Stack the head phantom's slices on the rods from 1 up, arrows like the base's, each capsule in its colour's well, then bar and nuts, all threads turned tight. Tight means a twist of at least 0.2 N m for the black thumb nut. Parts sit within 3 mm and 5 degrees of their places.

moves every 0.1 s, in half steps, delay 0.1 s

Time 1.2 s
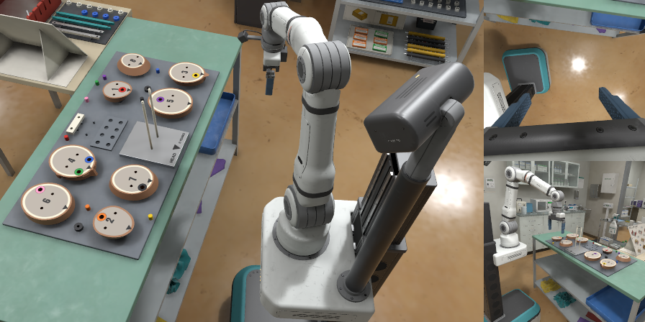C553 R527748523500600501505499600110e545660437

hold
R500504500
R500518500e500518500
R500536500e500536500
R500548500e500546500
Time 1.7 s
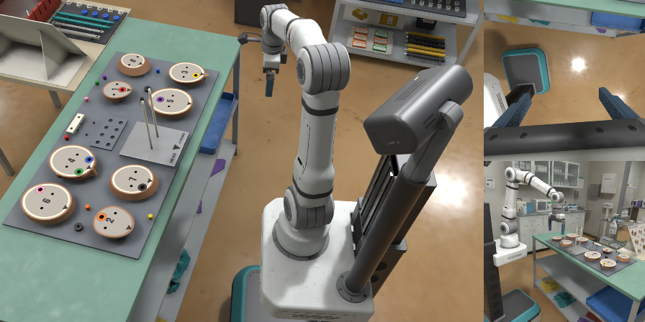C553 R527751523500600501505499600110e545661437

R500552500e499544503
R500548500e499542503
R500540500e500540500
R500538500e499540498
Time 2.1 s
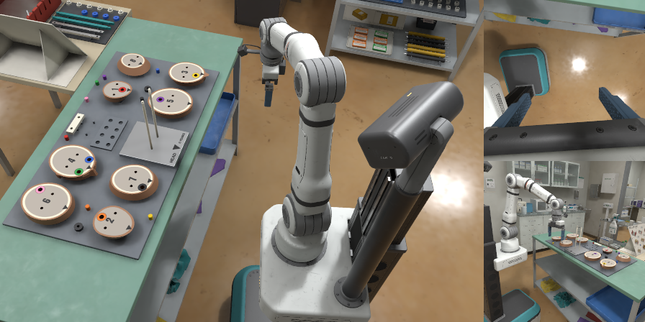C553 R527762523500600500505500600110e545671437

R500532500e501540497
R500518500e500532496
hold
hold
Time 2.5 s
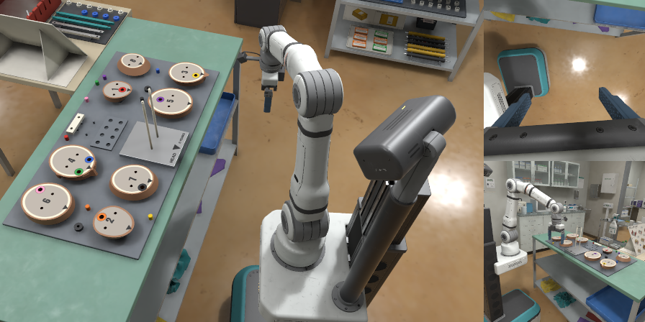C553 R527767523500600500505500600110e545679437

hold
R500502500
hold
B500500497
B498500492
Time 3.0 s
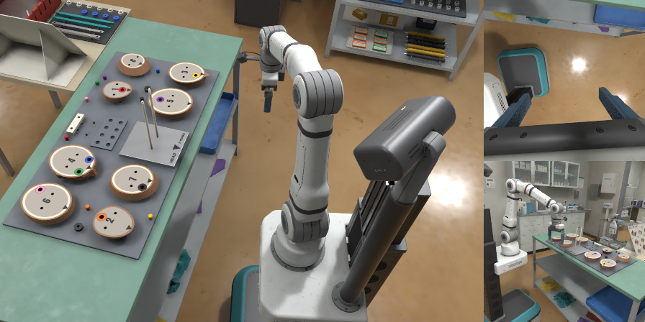C553 R527767523500600501505499600110e545679437

B497500482
B495500471
B494500460
B492500449
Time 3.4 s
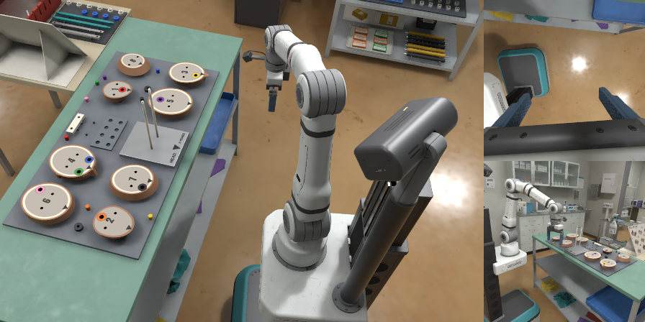C553 R532767524500600501508499600110e547679437

R503500501 B491501439
B490501429
B489501420
R500500500 B488502413
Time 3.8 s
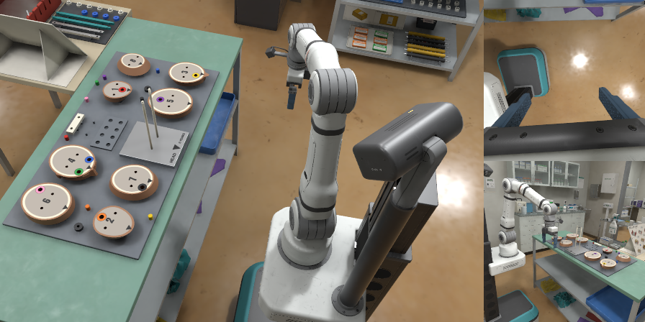C553 R550767527500600501520499598110e553679439

B487502406
R502500499 B487502399
B485503394
B485503390
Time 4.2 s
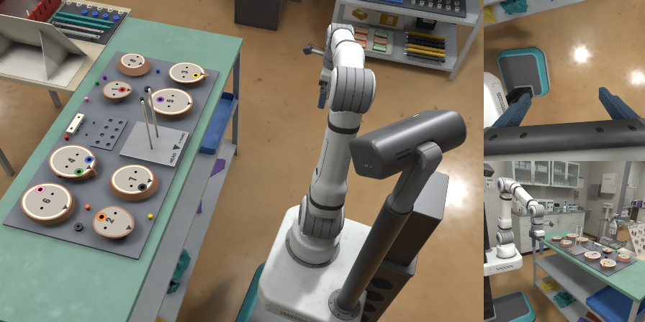C553 R579767527500600500540500592110e564679440

R501500502500502500500 B485503387
R501502502 B484506384
B484505384
B486504383
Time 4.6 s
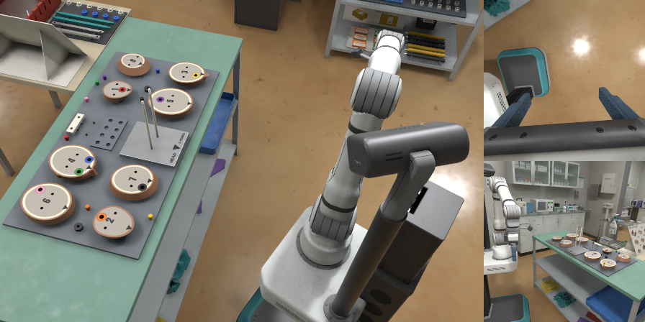C553 R614767518500600501562499579110e577679438

B484509388
B484509396
B487505402
B485511413
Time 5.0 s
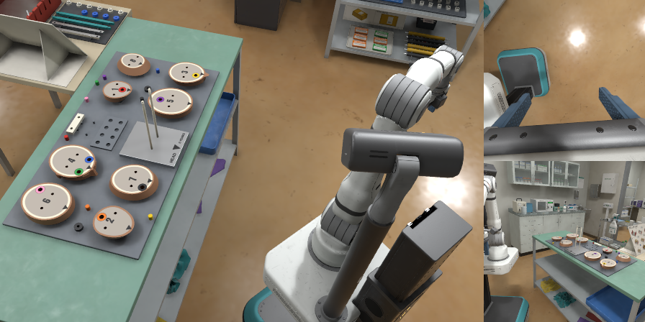C553 R650767501500600501582499558110e591679434

R495494487 B483511425
B487507433
B486510437
R495494491 B488511443
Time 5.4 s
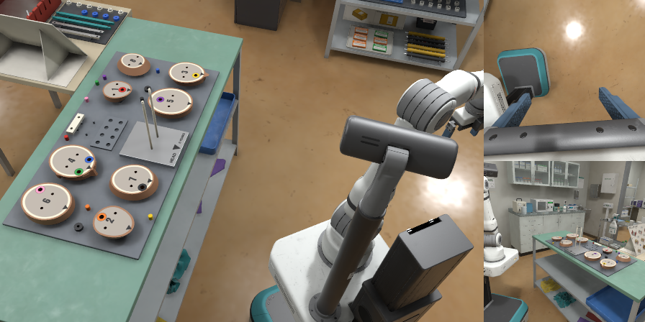C553 R674768480500600500592500538110e602679427

B492509446
R504506511498498501500 B493511451
B494512457
B496511463
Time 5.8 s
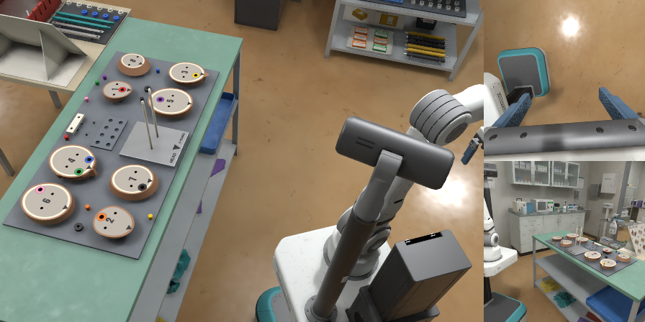C553 R685767462500600500597499526110e608679420

B497512471
R497500499 B499512480
B501512488
B504513493
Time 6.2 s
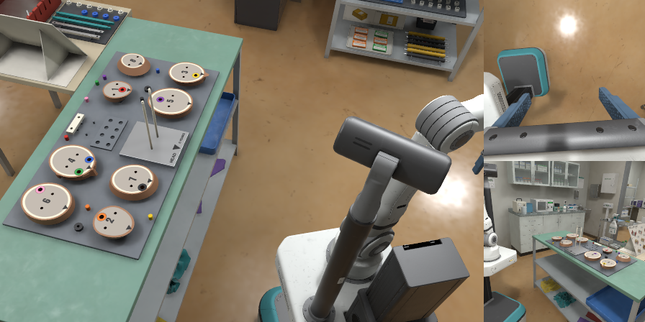C553 R690767454500600500598499519110e611679416

B509513496
B516513497
R500500504 B522512495
B528511489
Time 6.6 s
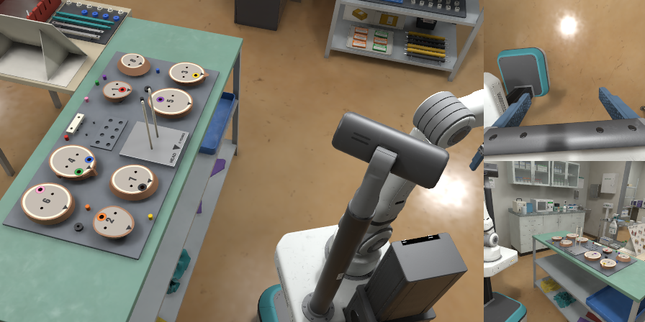C553 R688767460500600500598499521110e610679419

B533510485
B539510483
B544509482
B549508482
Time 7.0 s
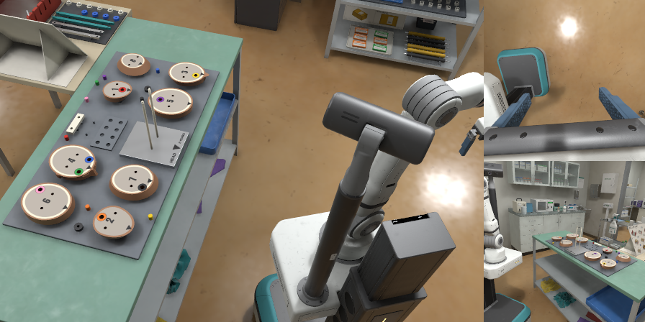C553 R684767474500600500598499522110e607679432

B552507482
B556507482
B559506482
B561505482
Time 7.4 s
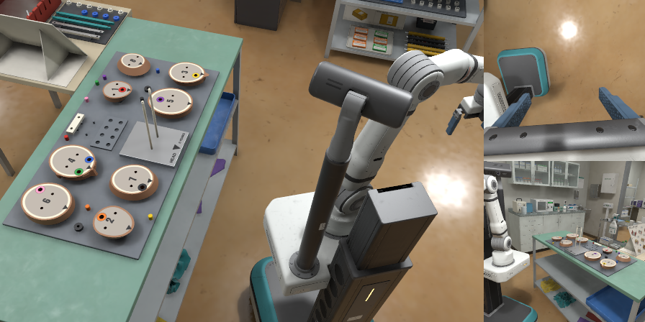C553 R680767495500600500598500522110e602679452

B562504482
B562503482
B562502482
B561502482
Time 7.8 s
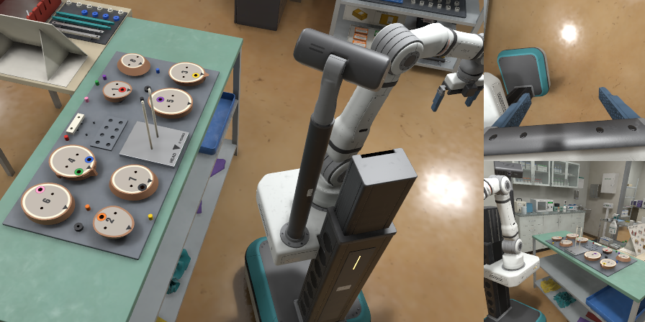C553 R674767520500600500598500522110e596679476

B559501482
B557500482
B554500482
B550499482
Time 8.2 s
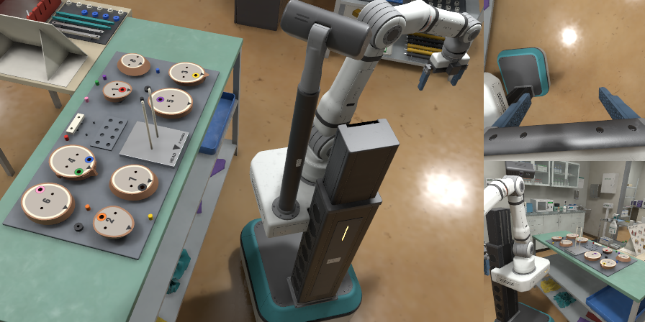C553 R669767543500600500598499522110e591679500

B545498483
B541498484
B536497486
B530497488
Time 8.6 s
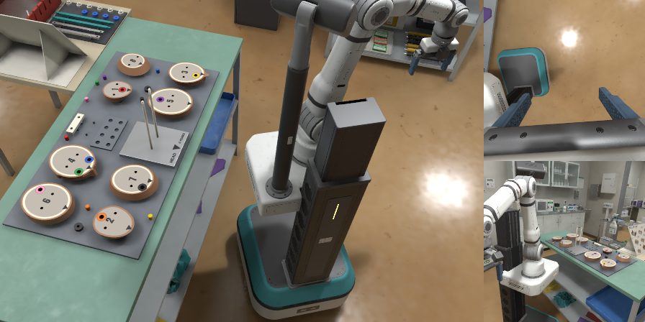C553 R665767560500600500598499520110e587679519

B524497491
B518497494
B512496496
hold
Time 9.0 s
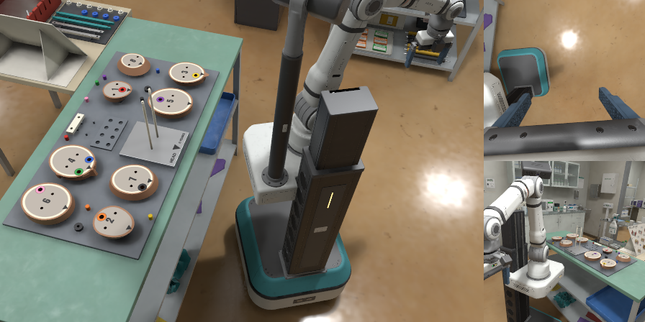C553 R664767568500600500598500519110e585679530

B501496502
B500496510
B500496521
R499500503 B500496535
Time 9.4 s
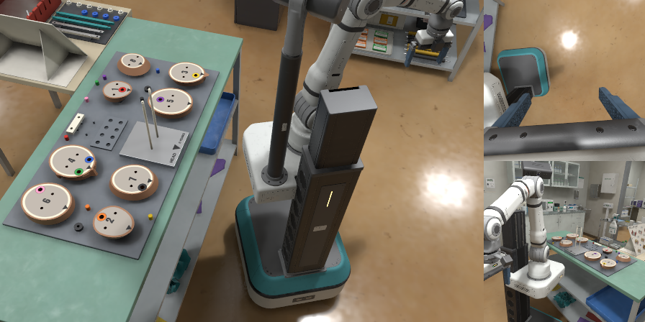C553 R664767569500600500598500519110e585679531

B499496548
B499496558
B499496568
R498500501 B500496578
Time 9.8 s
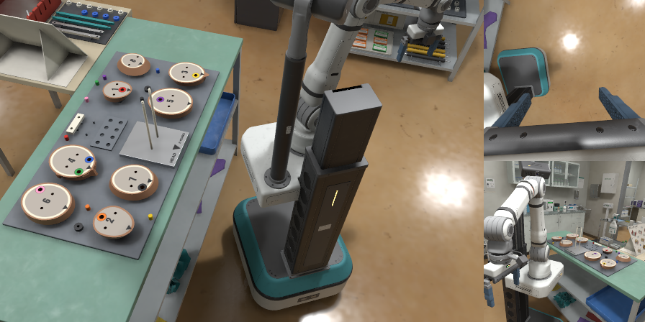C553 R657767578500600500596500529110e583679532

B500495589
B499495596
B499495602
B499495607
